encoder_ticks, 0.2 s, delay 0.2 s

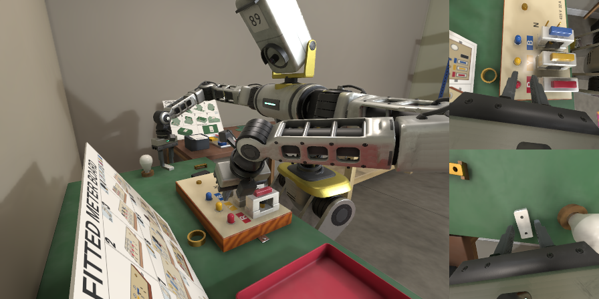R joints 103 56 -122 93 -83 69 -91, 461 -327 832, 0 0 -100, 82 57 0, 42. L joints 98 85 -105 132 -68 58 -48, 310 200 914, 3 -58 -81, -100 -6 1, 27. Torso joints 359. Base. Camera 462 669 1183, -26 -92 -29, -96 28 -2
3220,2690,660,3110,1098,2829,1009,42,3160,3017,855,3550,1273,2712,1498,27,359,0,0,2048

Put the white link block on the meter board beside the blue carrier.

3196,2683,657,3102,1088,2806,1011,42,3160,3017,855,3550,1273,2712,1497,27,359,0,0,2048
